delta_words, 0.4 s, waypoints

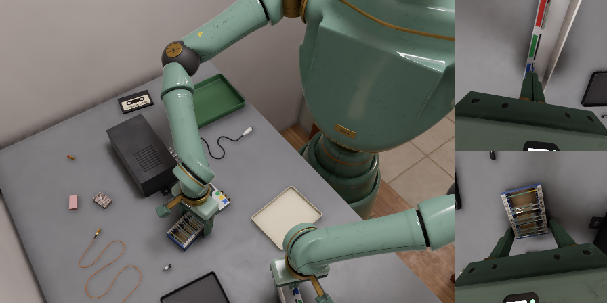R -85 930 434, -5 100 -7, -77 0 64, 72. L 144 906 271, 0 100 0, -98 0 -21, 0. Base. Camera 947, 0 82 57, 100 0 0

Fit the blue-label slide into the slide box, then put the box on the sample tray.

R up 2 tipnear 5 tipleft 5 L down 1 tipaway 0 B500500500
